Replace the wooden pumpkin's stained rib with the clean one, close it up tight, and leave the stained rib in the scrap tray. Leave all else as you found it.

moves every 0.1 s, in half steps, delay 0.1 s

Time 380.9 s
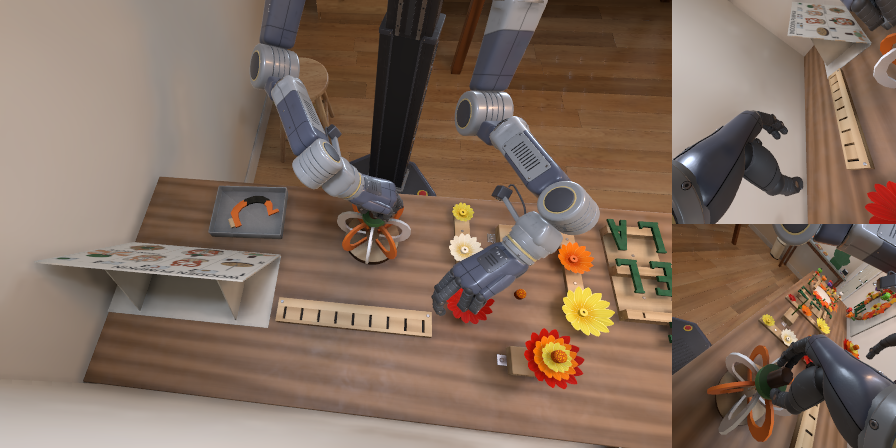C565 R518682346501600500600499503035t515522624i523571625m507572625r490540566l478539559e463641412 L553668289491592461594521526071t515496624i524410625m506411625r490460566l479461560e574650385

Rt500503500i500496500m500496500
Rt500504500
R498500501i500495500m500496500
Rt500503500i500495500m500496500
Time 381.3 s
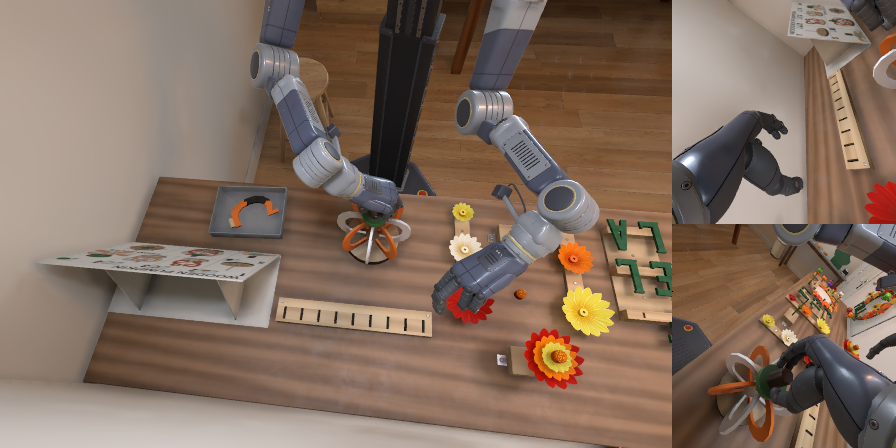C565 R518682346500600500600500503028t515525624i523568625m507569625r490540566l478539559e463640412 L553668289491592461594521526071t515496624i524410625m506411625r490460566l479461560e574650385

Rt500503500i500495500m500496500
Ri500495500m500496500
Rt500503500i500501500m500496500
Rt500501500m500496500
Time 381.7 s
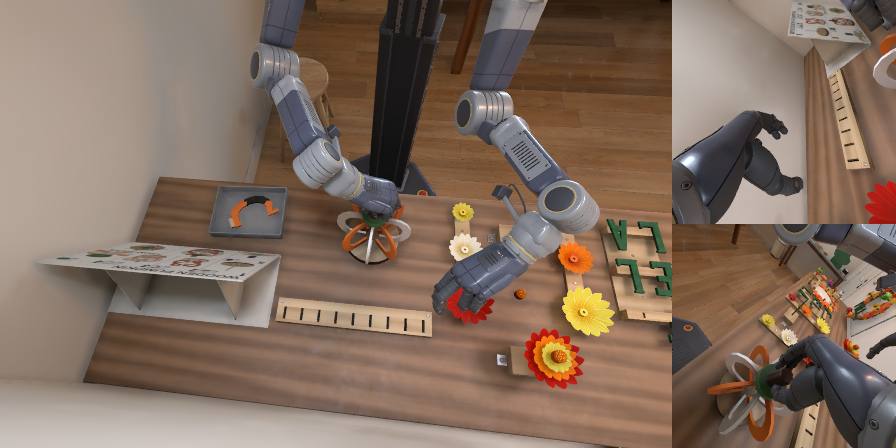C565 R518682346500600500600500503022t515527624i524564626m507564625r490540566l478539559e463640412 L553667289491592461594521526071t515496624i524410625m506411625r490460566l479461560e574650385

Rt500502500i500496499m500499500
Rt500509498i499492498m499497498r500500498l501500499
R498500504500504500500m499496498r500500497l501500497
R498506504500526500500t501511497m500495498
R496510505498554501500t502512497i499492498m500495498r500500497l501500497
